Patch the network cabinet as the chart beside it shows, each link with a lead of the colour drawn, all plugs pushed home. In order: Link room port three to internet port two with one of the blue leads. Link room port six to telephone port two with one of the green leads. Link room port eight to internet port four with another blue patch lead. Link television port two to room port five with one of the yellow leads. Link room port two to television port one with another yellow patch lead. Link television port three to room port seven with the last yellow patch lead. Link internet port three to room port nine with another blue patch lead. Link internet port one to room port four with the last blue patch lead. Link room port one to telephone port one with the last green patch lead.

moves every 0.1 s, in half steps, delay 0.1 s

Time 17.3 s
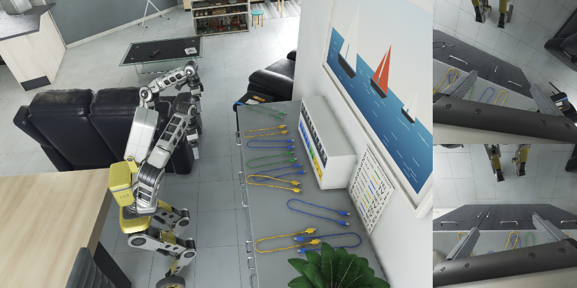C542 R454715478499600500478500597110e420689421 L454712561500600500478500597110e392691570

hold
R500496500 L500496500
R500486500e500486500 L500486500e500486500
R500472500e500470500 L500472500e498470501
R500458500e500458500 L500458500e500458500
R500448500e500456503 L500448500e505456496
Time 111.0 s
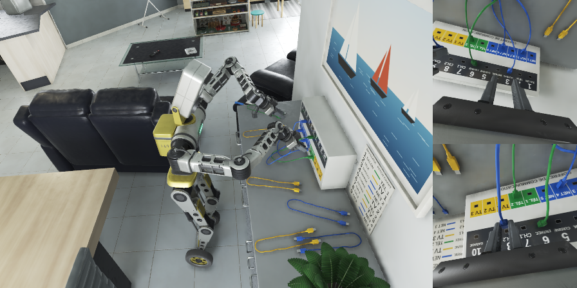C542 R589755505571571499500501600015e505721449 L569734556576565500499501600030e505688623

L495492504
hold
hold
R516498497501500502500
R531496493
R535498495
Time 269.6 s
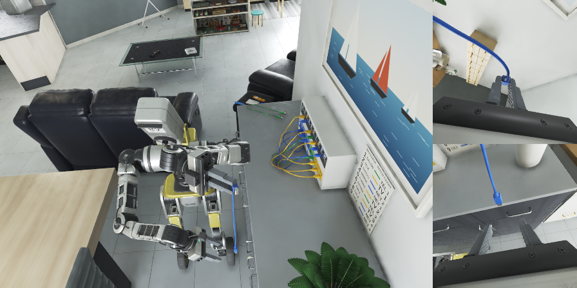C542 R477760377571571501502500400055e380750407 L498633354580491440509404526015e503675426

hold
hold
hold
hold
hold
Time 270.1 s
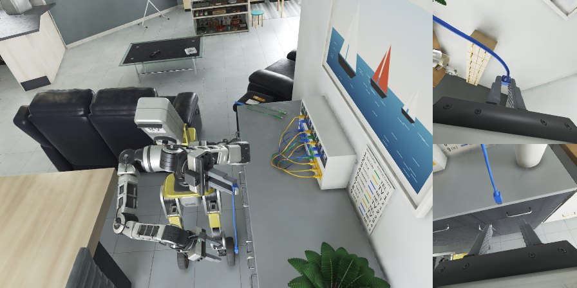C542 R477760377571571501502500400055e380750407 L498633354580491440509404526015e503675426

hold
hold
hold
hold
hold
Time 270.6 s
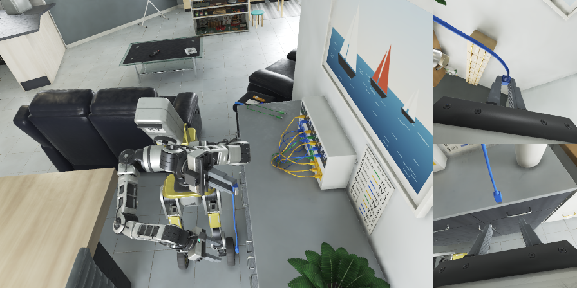C542 R477760377571571501502500400055e380750407 L498633354580491440509404526015e503675426

R532498504502506499485
R564494509506510498500
R571494511506510498500
R559496506503508500500
R543498501500504500500
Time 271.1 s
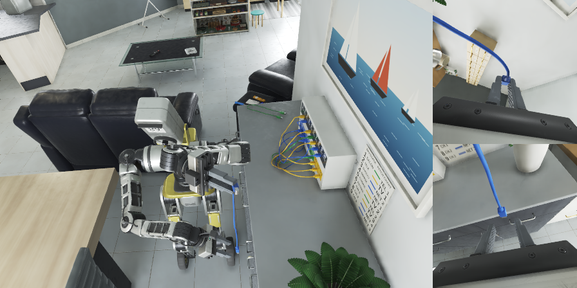C542 R490759378571570499495504400040e391747408 L498633354580491440509404526015e503675426

R533498499e525486502
R520500499e511490501
hold
hold
R497500500500500500460
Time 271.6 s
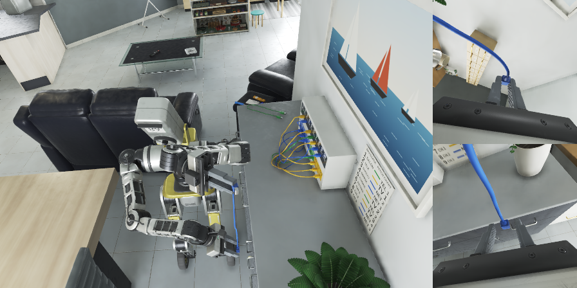C542 R495759378572570499495503400040e394745408 L498633354580491440509404526015e503675426

hold
R500500500
hold
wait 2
B496500500
B485500499
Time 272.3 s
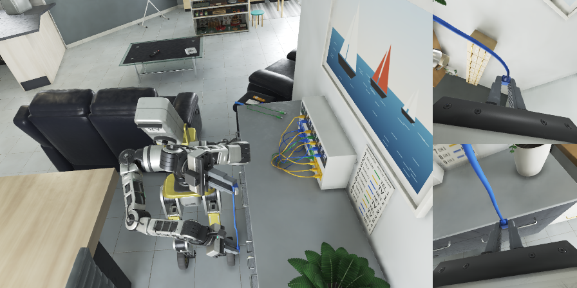C542 R495759378571570499495503400015e394745409 L498633354580491440509404526015e503675426

B469500498
B455500496
B446500496
B443500496
B445500496
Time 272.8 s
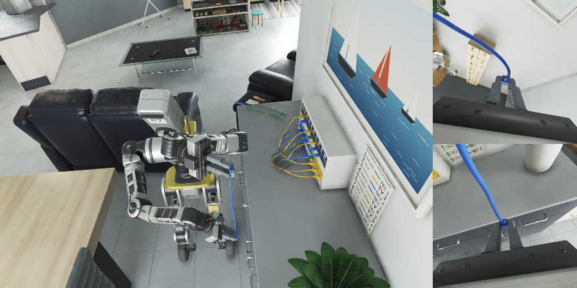C542 R493759398572570498494503400015e393745432 L496633374579491439509404526015e501675449

B452501496
B464501497
B480500498
B494499501
B501500506
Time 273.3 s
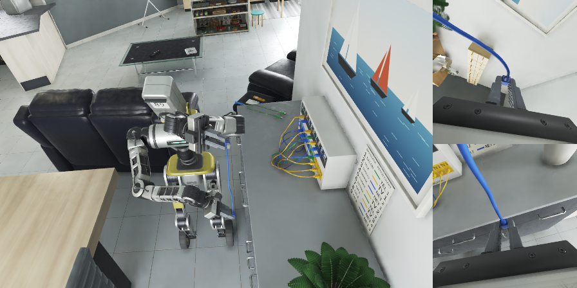C542 R492759418571570497493503400015e392745449 L495633394578491438510404526015e501675464

B502500512
B501500519
B500500527
R501500502 L501500502 B499500534
B499500540
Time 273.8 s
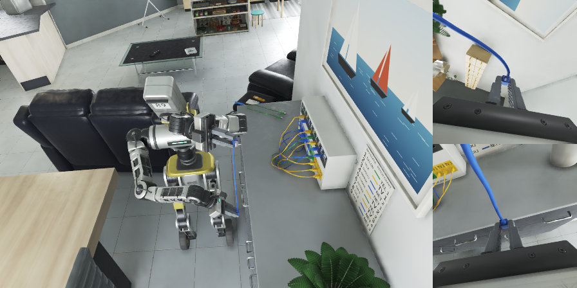C542 R499759421572570502499503400015e399745445 L503633397582491444508404527015e506675470

B499500545
B500500551
B500500557
R501500502 L501500502 B500500563
L503500503500498500500 B500500567
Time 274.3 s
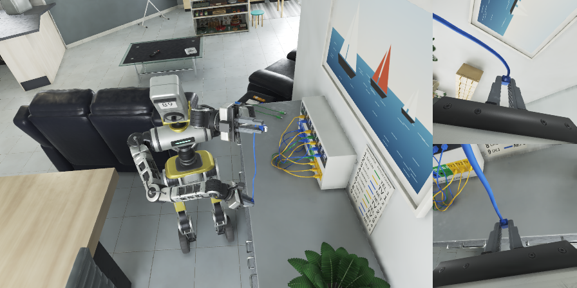C542 R519759436570570515518503402015e416745441 L527633413591491460503404527015e517675486

B500500571
B500500575
B500500578
B500500581
B500500583
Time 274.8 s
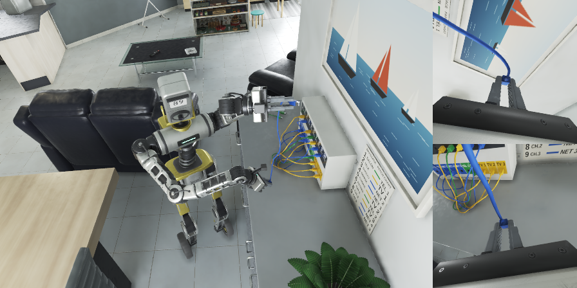C542 R542759463563570534544503410015e442745440 L556633444599491487495404527015e526675511

B500500585
B500500586
R501500502 B500500586
B500500586
B500500585
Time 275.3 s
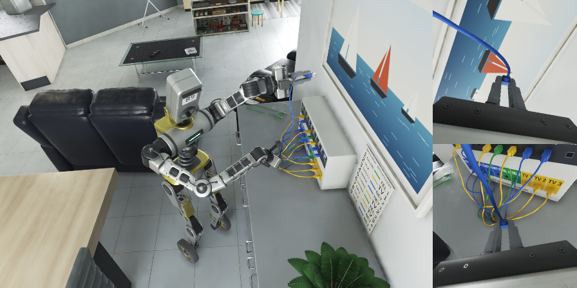C542 R557759502549570552570504429015e470745449 L577633487598491519487404524015e527675542

B500500584
B500500582
B500500580
B500500577
B500500573
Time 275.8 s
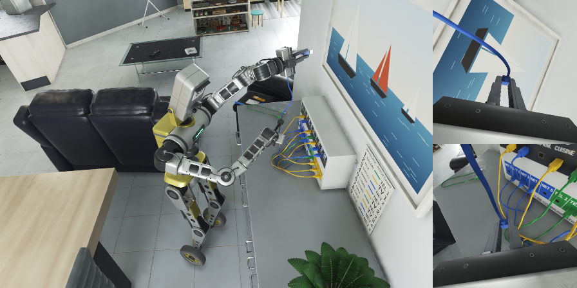C542 R560759541531570564588503453015e493745464 L583633534588491548480404519015e520675570

B500500569
R500500497 B500500565
B500500560
B500500555
B500500549
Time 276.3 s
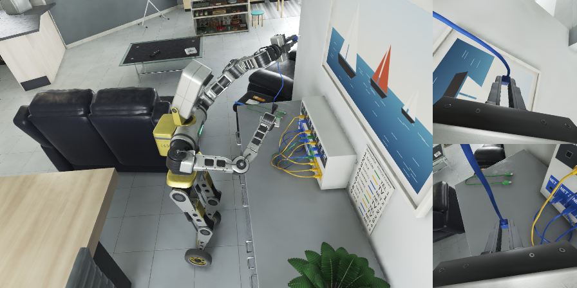C542 R554759572515570570597503476015e507745480 L578633570573491567476404514015e508675590

L500500497 B500500543
B500500536
B500500530
R500500497 B500500523
L502500499 B500500516
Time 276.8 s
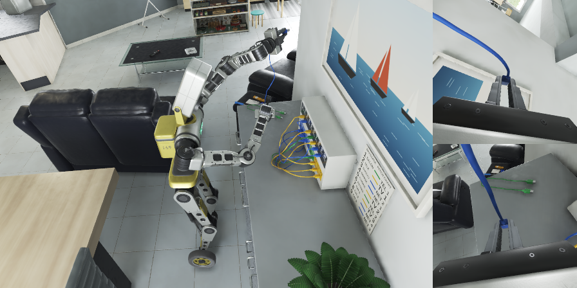C542 R547759589505570571599503490015e513745490 L571633590563491577474404510015e500675599

L502500496 B500500509
R502498499
hold
hold
hold
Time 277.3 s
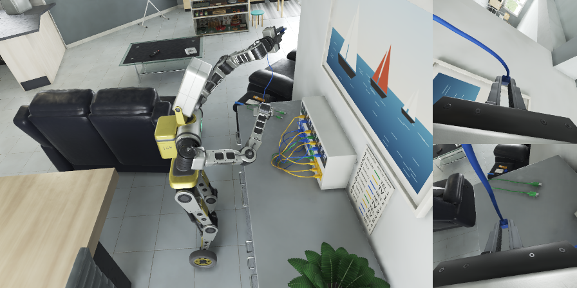C542 R546759591503570571600503492015e513745491 L570633593561491578474404509015e499675599

R504496486491492492500
R507492471483482483500
R511488457475474476500
R514486447469468471500
R515484443466466468500
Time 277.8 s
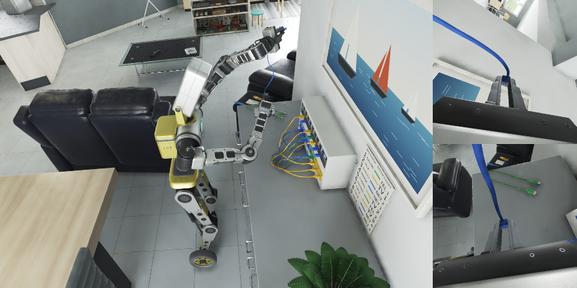C542 R548757584504579562599490507015e516738490 L570633593561491578474404509015e499675599

R518484443466466468500 L500504500
R518484443466466468500 L500530497493506501500
R518482443466466468500 L499562496484514503500
R518482443466466468500 L499592496474522503500
R519482445466468468500 L501610494470524504500
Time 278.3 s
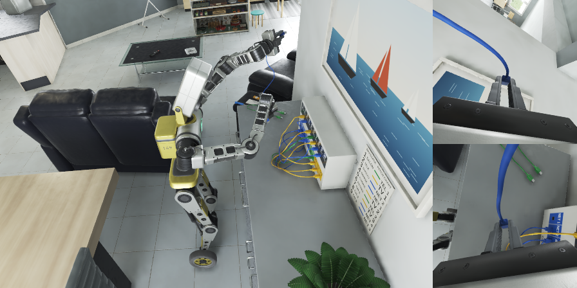C542 R552753569513592537585470544015e517727486 L570642592567498574476405518015e501680607

R519482445466468468500 L499620493467524504500e513554559
R519480445466466468500 L498622491463522505500e510558556
R519478445466466468500 L497620490461520506500e512564549
R521478447466466468500 L497620490460518508500e511570545
R521478447466466468500 L497622490457516507500e500558544
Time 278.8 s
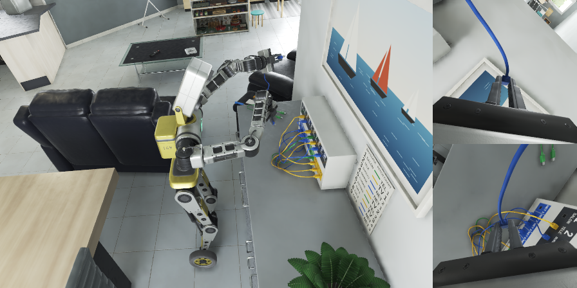C542 R557748554533593515556468576015e518718480 L569674590580522555487416552015e504697621

R521478447466466468500 L494622489455512509500e491552546
R521476447466466468500 L494620489454510510500e493558539
R521476447466466468500e494470455 L494620489452506511500e493568539
R520474449466468468500 L494620489451504512500
R520476452467468470500 L491620489449500514500
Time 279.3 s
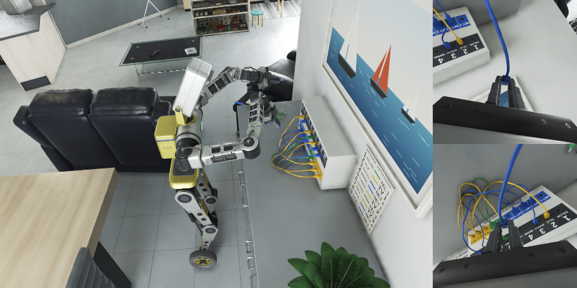C542 R563742540557582501520484597015e517711469 L568707587582547533499445583015e502713632

R517478458473472473500 L491620489450498515500
R513484469479478481500 L492618491452496514500
R506492482488488489500 L497614490455494514500e473558527
L504608492460492515500
R500498500 L513600494471494511500
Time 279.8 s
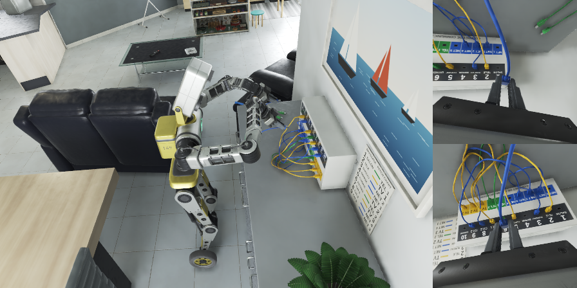C542 R566737531571570499499501600015e515709461 L566738584574567510500486599015e496731639

L525592495479496507500
L536580499487498503500
L541572500494500502500
L544568500
L546566499
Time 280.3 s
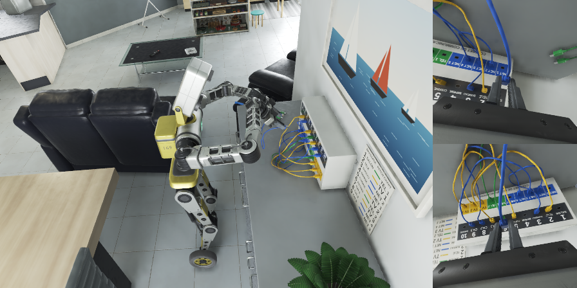C542 R566737531571570499500501600015e515709461 L574760584570572502498500600015e495741638

L544562500
L541558500
L540550498
L537546495
L530538496
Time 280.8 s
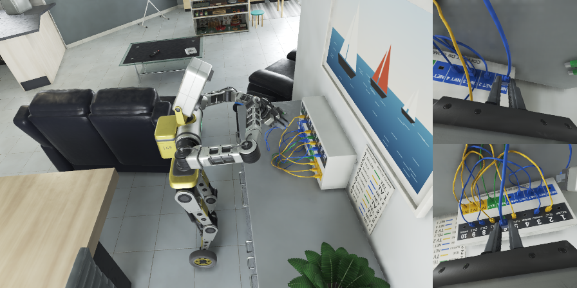C542 R566737531571570499500501600015e515709461 L586776583570572502498499600015e498747633

L523530497
L513514500
L504504499
hold
hold
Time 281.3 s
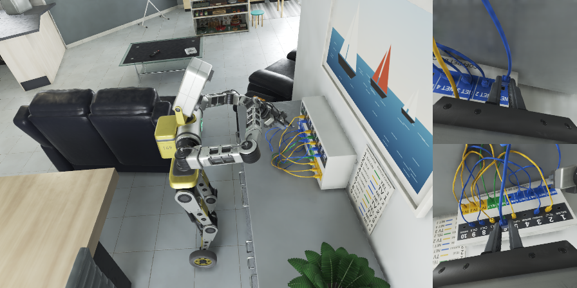C542 R566737532571570499500501600015e515709461 L590781583570572502498499600015e499749631

hold
hold
L515496506
L530494509499500498500
L534494506
L527498501
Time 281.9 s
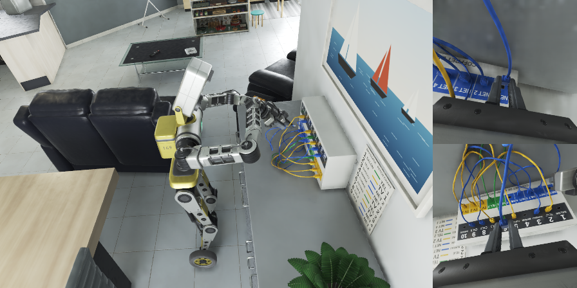C542 R566737531571570499500501600015e515709461 L594780584570571501498500600015e501748629

R500500500 L520498502
L516500500
L513500500
L513500500
L514498501
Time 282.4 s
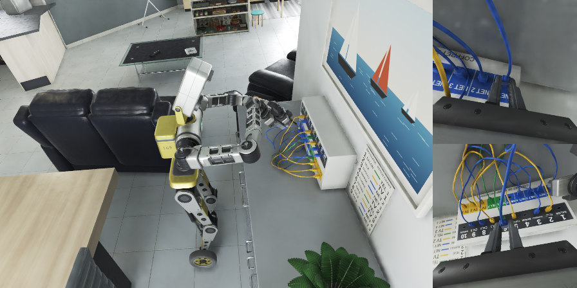C542 R566737531571570499500501600015e515709461 L599780584570571501498500600015e503748626

L514498501
L518500500
L524498501
L527498501
L528498500
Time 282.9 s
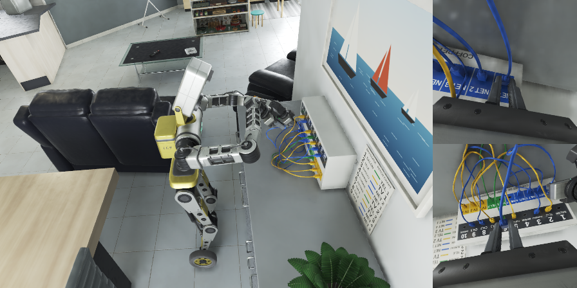C542 R566737532571570499500501600015e515709461 L602780584569572502498500600015e505747623

L527498501
hold
L527498501
L524498501
L514498501
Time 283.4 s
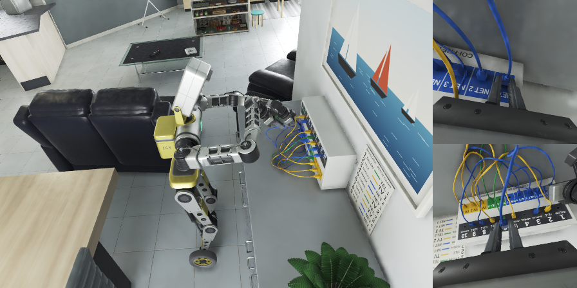C542 R565737532571570499500501600015e515709461 L603780584568573501499499600015e505747622

L503498500
L497498500
L494498499
L494498499
hold
